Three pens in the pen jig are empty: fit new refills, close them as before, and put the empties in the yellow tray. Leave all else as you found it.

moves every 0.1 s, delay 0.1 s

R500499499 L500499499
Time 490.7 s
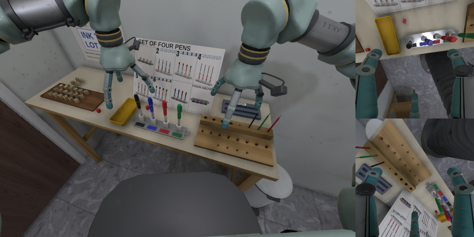C549 R544572326500600500400500494142t500418647i571541647m429541647e608534308 L459570343500600500600500506142t500582647i571459647m429459647e402520302

R500496499 L500496499
R500490499e499492501 L500490499e502492501
R500481499e499483501 L500481499e501483501
R499472498e499474501 L500471498e501474501
R499465498e499468501 L500465498e502469501
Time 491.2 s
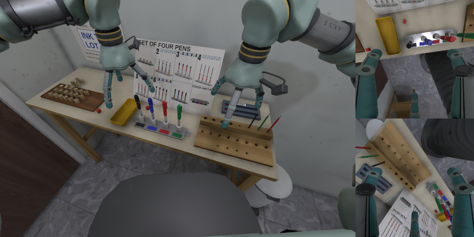C549 R544569326500600500400500494142t500418647i571541647m429541647e608530308 L459567343500600500600500506142t500582647i571459647m429459647e403516302

R499464498e498467501 L499464498e502468501
R500464499e499467500 L499465499e502468501
R500468499e499470501 L500468499e502470501
R500470499e499471501 L500471499e502472502
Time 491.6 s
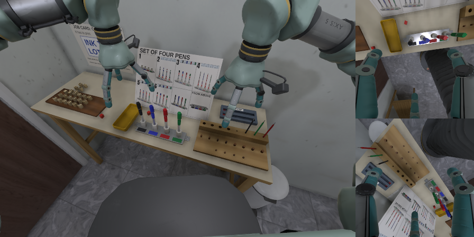C548 R543570329500600500400500495142t500418647i571541647m429541647e607531311 L458568346500600500600500505142t500582647i571459647m429459647e402517305

R500476499e500475501 L500476499e501475502
R500483499 L500484499e500484502
hold
hold
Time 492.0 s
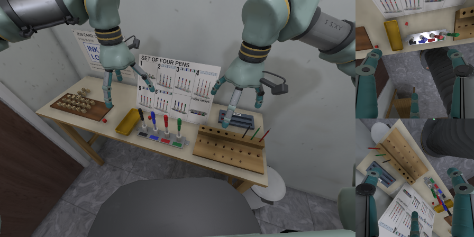C549 R542573329500600500400500496142t500418647i571541647m429541647e606534310 L457571347500600500600500504142t500582647i571459647m429459647e400521306

hold
hold
B499502500
B496511499
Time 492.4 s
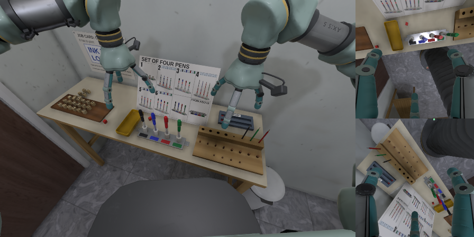C549 R542575329500600500400500496142t500418647i571541647m429541647e606536309 L457573347500600500600500504142t500582647i571459647m429459647e400523306

B490524497
L495498496 B485537496
B480547495
B478554495
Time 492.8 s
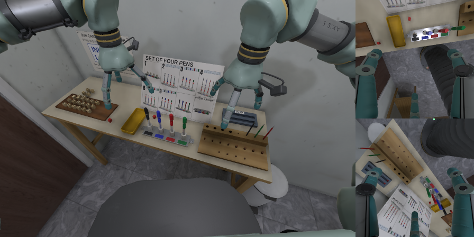C549 R535574324500600500400500495142t500418647i571541647m429541647e598535305 L450572341500600500600500505142t500582647i571459647m429459647e392522299

B477556494
B478553494
B481546495
B486536497
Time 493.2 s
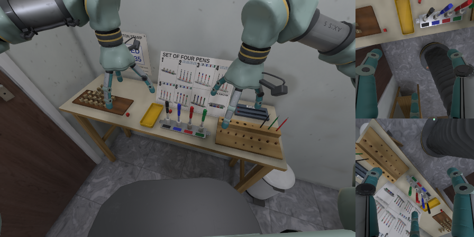C549 R539577326500600500400500494142t500418647i571541647m429541647e605538308 L455575343500600500600500506142t500582647i571459647m429459647e399525302

B491522498
hold
hold
L505498500
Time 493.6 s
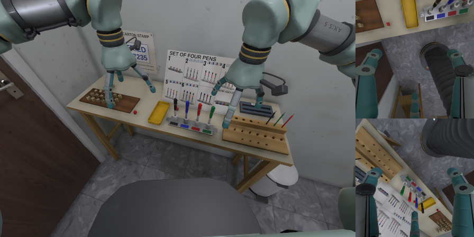C548 R544576330500600500400500496142t500418647i571541647m429541647e609537310 L460574348500600500600500504142t500582647i571459647m429459647e404524308

hold
hold
hold
hold
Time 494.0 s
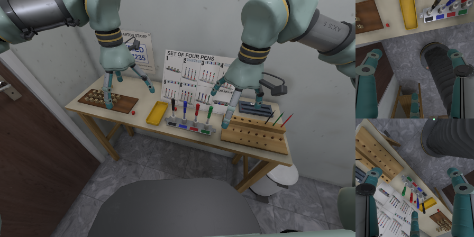C548 R539575334500600500400500495142t500418647i571541647m429541647e603536315 L454573351500600500600500504142t500582647i571459647m429459647e397523311

hold
hold
hold
hold
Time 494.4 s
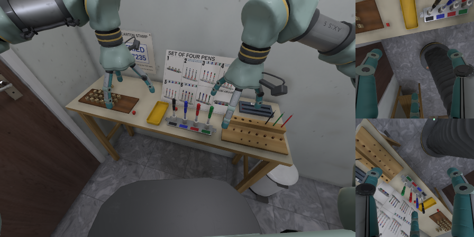C548 R540575335500600500400500495142t500418647i571541647m429541647e604536315 L456573352500600500600500504142t500582647i571459647m429459647e399523312

hold
hold
hold
hold
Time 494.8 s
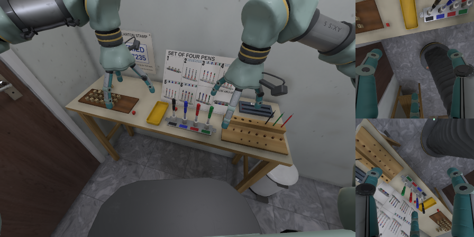C548 R540575334500600500400500495142t500418647i571541647m429541647e604536315 L455573352500600500600500504142t500582647i571459647m429459647e398523311

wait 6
R497499502500494500500t500502500i499499500m501499500 L508511503502509495500t500498500i498501500m502501500
R494499505500487500500t500510500i492495500m508495500 L518524508504519490500t500490500i491505500m509505500
R490500509500479500500t500512500i490494500m510494500 L530538511507529484500t500488500i490506500m510506500
R487500512500474500500t500510500i491495500m509495500 L538545511510535480500t500490500i490506500m510506500
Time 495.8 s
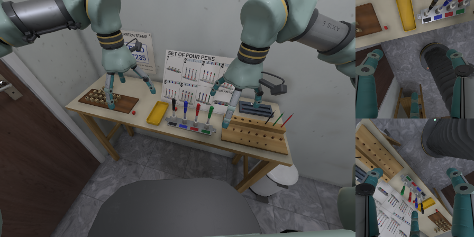C548 R539575335500600500401500488135t500425647i565538647m435538647e603535316 L459577353506600502600494493135t500575647i565462647m435462647e398529313

R485501513500470500500t500507499i491495499m509495499 L545546509512536476500t500493500i491506500m509505500
R484500514501468500500t500506500i491495500m509495500 L550544505514535473500t500494500i490506500m510506500
R485500513501468500500t500505500i491495500m509495500 L554539501516532470500t500495500i490505500m510506500
R486500512501470500500t500506500i490494500m510494500 L555534498518529467500t500494500i490505500m510505500
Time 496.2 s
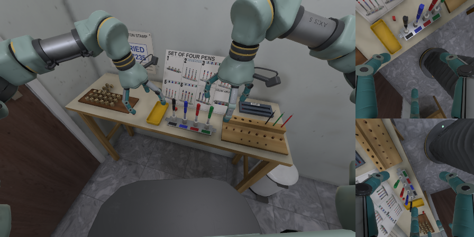C548 R534575340500600500410500457110t500435647i554531647m446531647e598533318 L473591357532595506586474455109t500565647i553470647m447469647e396547315

R489500510500475500500t500507500i490494500m510494500 L553527497520525466500t500493500i490505500m510506500
R491500507500480500500t500508500i490494500m510494500 L548521496520519467500t500492500i490506500m510506500
R494499504t500508500i490494497m510494497 L534512497515512476500t500491500i490506500m510506500
Rt500508500i490494493m510494493 L519505497509506485500t500491500i490506500m510506500
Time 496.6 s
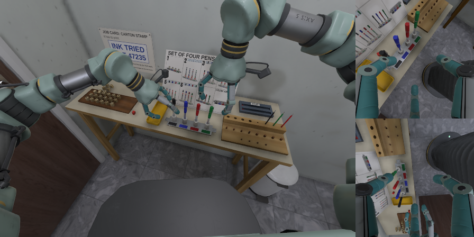C548 R531576343500600500424500435086t500444647i542524647m458524647e595531320 L491600356564576511558461429085t500556647i541476647m459476647e394568313

Rt500508500i490494490m510494490 L508500498t500491500i489506500m511506500
Rt500509500i489494489m511494489 Lt500490500i489506500m511506500
Rt500512493i490494492m510494492 Lt500488500i489507500m511506500
Rt500512490i491495496m509495496 Lt500488500i495503500m505503500
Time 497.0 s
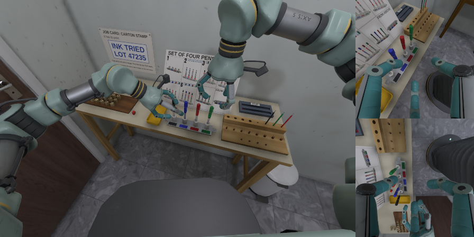C548 R531576344500600500426500432057t500455646i528516635m472516635e595531320 L494600356571569512552460425058t500544647i529483647m471483647e394571312

Rt500512488i492496499m508496499 Lt500487500i496503500m504503500
Rt500511492i495497500m505497500 Lt500493499i498501499m502501499
Rt500508496i495497500m505497500 L500499498t500492497i487507495m512507495
R500498498t500506499 Lt500496500i499501500m501501500
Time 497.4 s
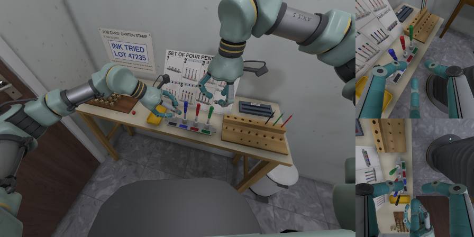C548 R530576344500600500426500432034t500471634i520511633m480511633e595531320 L494601356571569512552460425040t500531646i523487646m477487646e393571312

Rt500505500 Lt500493498i493504497m507504497
Rt500505500 Lt500484494i483510491m517510491
Rt500503499i499500499m501500499 Lt500499500i500500501m500500501
Rt500505497i494497496m506497496 Lt500505503i509495504m491495504
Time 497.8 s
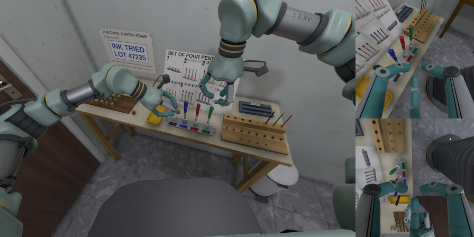C548 R531576344500600500426500433025t500477633i517510633m483510633e595531320 L494601356571569512552460425011t500518642i509495641m490495641e393571312

Rt500503500i499500500m501500500 Lm487492506
Rt500503499i496497498m504497498 L500498498
R500499498t500501501i503501502m497501502
L502499498501501500500
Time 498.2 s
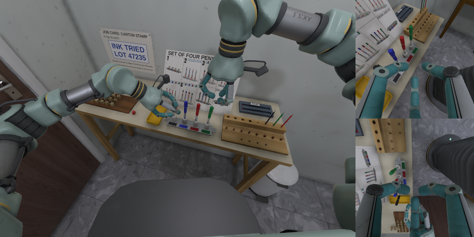C548 R531575344500600500426500433018t500481632i513508631m487508631e595531320 L494601356571569512552460425034t500526646i521488646m478487647e393571311

L504500498502502499500
L507501498503503497500e501503500
L509502497503503495500e501503500
L512502497505504493500e500504499
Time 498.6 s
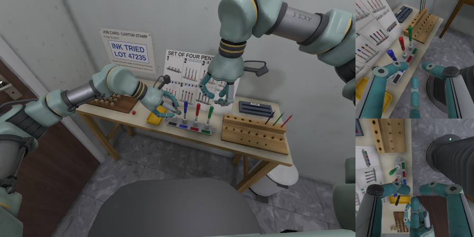C548 R531576343500600500426500433022t500481632i516509633m484509633e595531320 L495601355572568512550460423035t500526647i522487646m478487647e394572312

L514503496506504491500e500504499
L516504496507505489500e499505498
L518504496508504488500e499505498
L518504496509504486500e500506498
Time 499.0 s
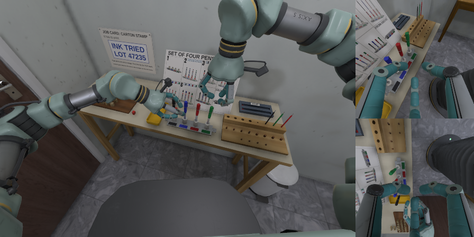C548 R531576343500600500426500433022t500481632i516509633m484509633e595531320 L500602354579560512542461418035t500526647i522487646m478487647e393572311

L518504496510502485500e500507498
L516504497511501484500e499507497
L514503499512499484500e499508497
L511503501512497484500e499508497
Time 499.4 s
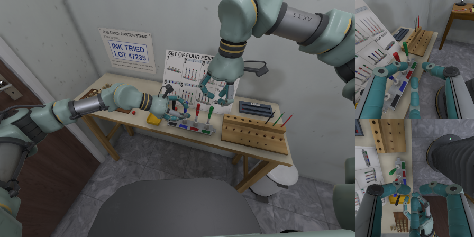C548 R531576336500600500426500432022t500481632i516509633m484509633e596531313 L507603347588545516534463413035t500526647i522487646m478487647e393574303

L508504503513494484500e500509497
L504505505513492485500e499510496
L499506507513489486500
L494508509513487488500e499510496
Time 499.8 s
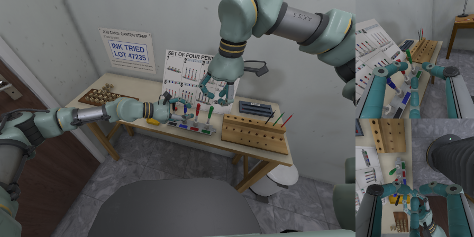C548 R531575343500600500426500433022t500481632i516509633m484509633e595531320 L508604356593527526533470411035t500526647i522487646m478487647e392576309

L490510510513485490500e498510495
L485511511513483492500e498510495
L481513511513482494500e498510495
L476514511512481496500e498509495
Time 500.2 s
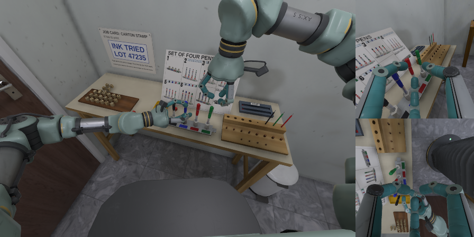C548 R531575344500600500426500433022t500481632i516509633m484509633e595531320 L505607360590512543544477413035t500526647i522487646m478487647e391578308

L474515511511481498500e498509495
L472515510511482500500e498507496
L472515508510482502500e499506497
L472514506509484503500e499505497
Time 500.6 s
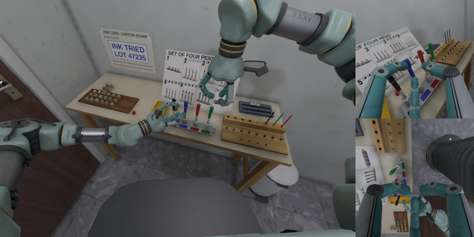C548 R531576336500600500426500432022t500481632i516509633m484509633e596531313 L497612357579504561561486422035t500526647i522487646m478487647e391580299

L474513504508485504500e500504498
L476512503507487504500e500504498
L480510502506489504500e500503499
L484507501505491503500e500503499
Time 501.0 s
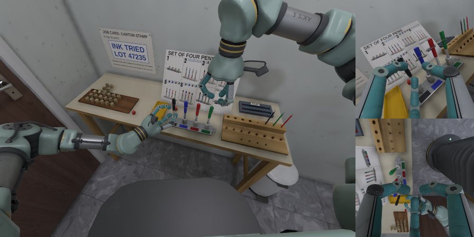C548 R531576344500600500426500433022t500481632i516509633m484509633e595531320 L488617366569501573573495431035t500526647i522487646m478487647e389581305

L489504500503494503500
L493502500
L497500500501498501500
hold
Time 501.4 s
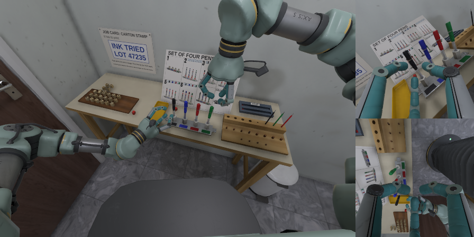C548 R531575344500600500426500433022t500481632i516509633m484509633e595531320 L484619367564500577577500436035t500526647i522487646m478487647e389582305

L500499499
hold
hold
R489502510 L504508507500493500500
R477506523 L506516515500488500500
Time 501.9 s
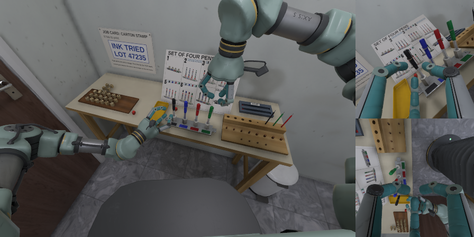C548 R530575344500600500426500433022t500481632i516509633m484509633e594531320 L484619367563500577577500437035t500526647i522487646m478487647e390582305

R462512538 L507517515500488500500
R452516548
R446517554501499500500
R443518556 L500500500500498500500
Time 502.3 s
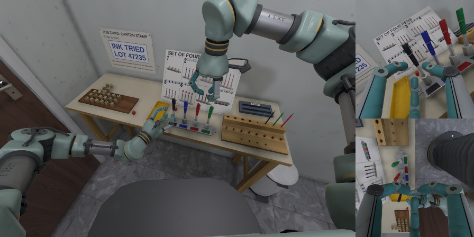C548 R519579356500600499426499432022t500481632i517509633m484509633e579532327 L486623372554500584584500446035t500526647i522487646m478487647e395588306

R443520555
R446525553 L500498498
R453537547
R463549538
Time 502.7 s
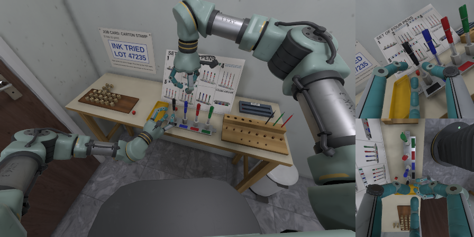C548 R501584366500600499427500431022t500481632i517509633m483509633e555534326 L485622365553500585585500447035t500526647i522487646m478487647e396587298

R476552524
R488548513
R496532504
hold
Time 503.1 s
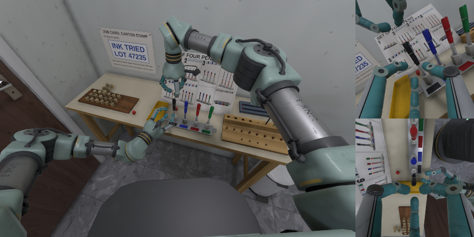C548 R494600375501600499427500431022t500481632i517509633m483509633e545544327 L485622365553500585585500447035t500526647i522487646m478487647e396587298

hold
hold
hold
R501499499
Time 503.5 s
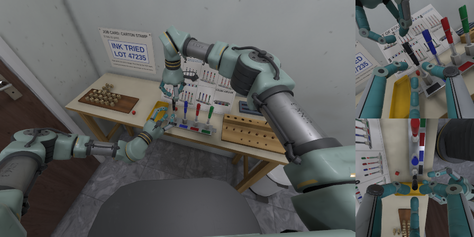C548 R494605382500600500427500432022t500481632i517509633m483509633e545547333 L486624372553500585585500447035t500526647i522487646m478487647e395588306

hold
hold
L502498499
L502498500
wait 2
L501498499
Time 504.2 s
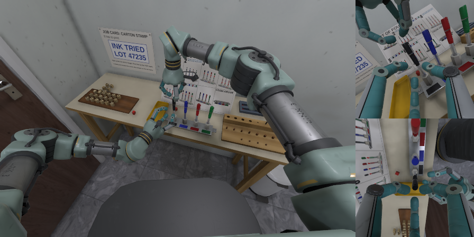C548 R493603375500600500427500431022t500481632i517509633m483509633e545545327 L486621365553500585585500447035t500526647i522487646m478487647e396587298

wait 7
R500506498 L507508509
R499513497 L512516520
R499518497 L518516528
R500518498 L519509529
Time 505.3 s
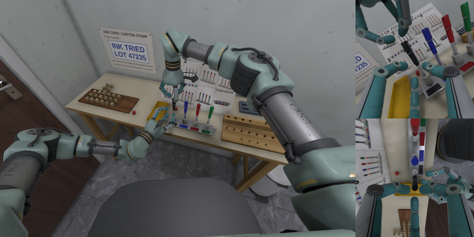C548 R493605375500600500427500431022t500481632i517509633m483509633e545547327 L488624369553500585585500447035t500526647i522487646m478487647e400589300

R501513498 L514502520
R501507498 L508499511
hold
hold
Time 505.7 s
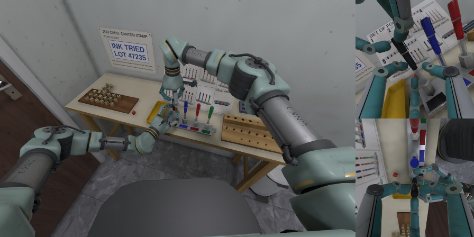C548 R493610375500600500427500431022t500481632i517509633m483509633e545549327 L491626375553500585585500447035t500526647i522487646m478487647e405589302

hold
hold
hold
hold
hold
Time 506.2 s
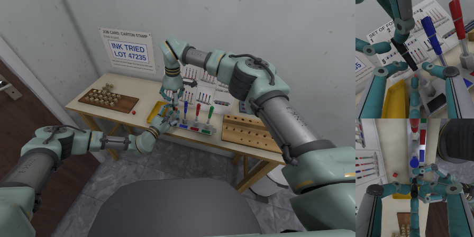C548 R493610375500600500427500431022t500481632i517509633m483509633e545549327 L491626375553500585585500447035t500526647i522487646m478487647e405589303

R502498498
hold
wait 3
Rt500505500i496498500m504498500 Lt500495500i496502500m505503500
hold
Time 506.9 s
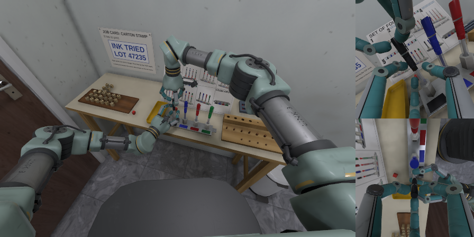C548 R493610375500600500427500431020t500482632i516509633m484509633e545549327 L491626375553500585585500447034t500525647i521488647m479487647e405589303

Rt500505500i495498500m505498500 Lt500495500i496502500m505503500
Rt500504500i495498500m505498500 Lt500495500i496502500m505503500
Rt500499500i499500500m501500500 Lt500495500i496502500m505503500
Rt500503497i494496495m506496495 Lt500495500i496503500m505503500
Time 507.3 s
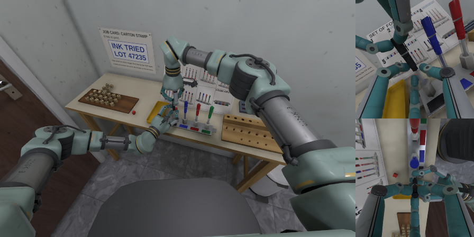C548 R493610375500600500427500431013t500486633i512507634m487508634e545549327 L491626375553500585585500447020t500518647i516490647m485491647e405589303

Rt500508494i488493490m512493490 Lt500495500i496503500m505503500
Rt500511492i485491487m515491487 Lt500500499i496503500m505503500
Ri486492489 Lt500501499i495503500m506504499
Ri486493489 Li495503500m506504499
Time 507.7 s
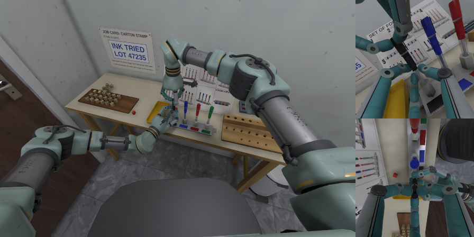C548 R493610375500600500427500431010t500487631i512506632m488507632e545549327 L491626375553500585585500447013t500518647i512493647m490494648e405589303

Li495503500m506504499
Li494503499m505504499
Li494504499
Lt500496498i494504496m507505495
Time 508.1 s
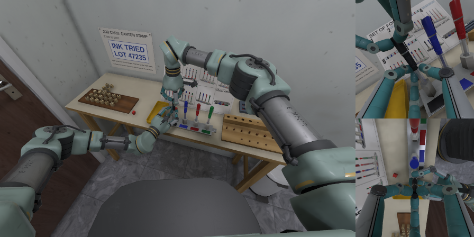C548 R493610375500600500427500431010t500487631i512506632m488507632e545549327 L491626375553500585585500447008t500518647i508495648m493495648e405589303

Lt500488495i486509490m515510489
Lt500482491i478513483m523514482
Lt500481490i477513482m524514481
Lm524514481
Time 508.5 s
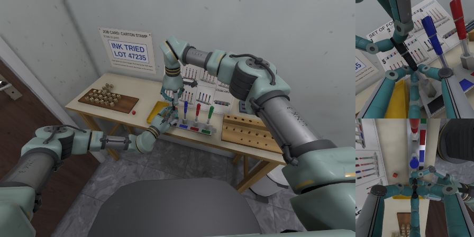C548 R493610374500600500427500431010t500487631i512506632m489507632e545549327 L492626376553500585585500447003t500515646i506497646m495497646e405589303

R501496498
R501492498
R501488498
R501484498
R501481498
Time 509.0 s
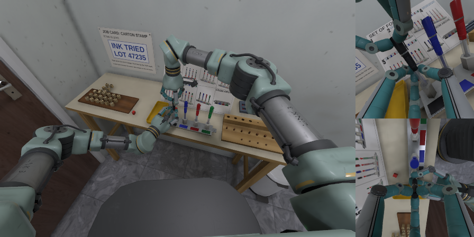C548 R493608374500600500427500431010t500487631i512506632m489507632e546547326 L492626375553500585585500447002t500515645i506497646m495497646e405589303

R501478498
R500479498
R500484498
Rt500509494i485494489m513490489
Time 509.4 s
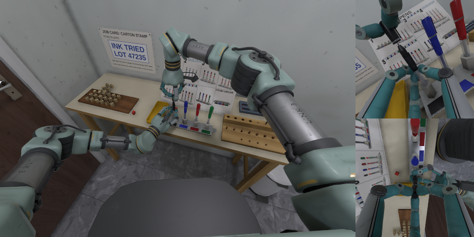C548 R493604381500600500427500432010t500487631i512506632m489507632e545545333 L492628382553500585585500447002t500515645i506497646m495497646e405591310

hold
hold
hold
L500498499
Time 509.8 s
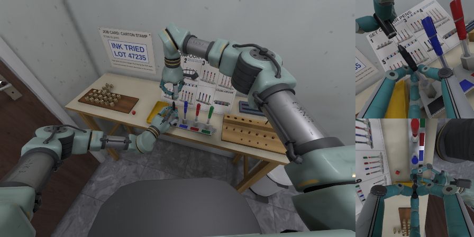C548 R493601375500600500427500431010t500487631i512506632m488507632e545543326 L492626376553500585585500447002t500515645i506497646m495497646e405589303

hold
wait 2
L500498499
hold
Lm523513482
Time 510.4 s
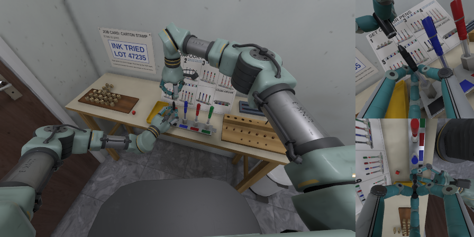C548 R493601375500600500427500431010t500487631i512506632m488507632e545543326 L492626376553500585585500447002t500515645i506498645m495498646e405589303

Li479512483m522513482
Li480512483
Lm521513482
Li481512483
Lm520513482
L501498498i482511484m519512483
R506498501 Lt500484492i484510486m517511485
R517496509 Lt500493496i496503494m504504493
R532501519 Lt500505500i513494501m486494501
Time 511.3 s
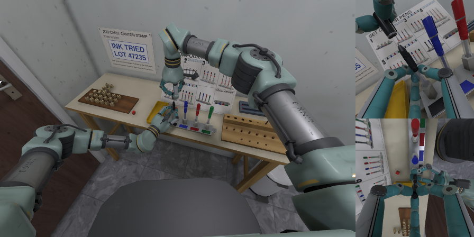C548 R494601375500600500427500431010t500487631i511506632m488507632e546543326 L492626376553500585585500447002t500515645i506498643m495498644e406589303

R545513528i485495489m513489488 Lt500511501i522489503m477489503
R551532531 Lt500512502i521490504m478490504
R545553528 Lt500507501i512493502m487493502
R533568520 Li503497500m497497500
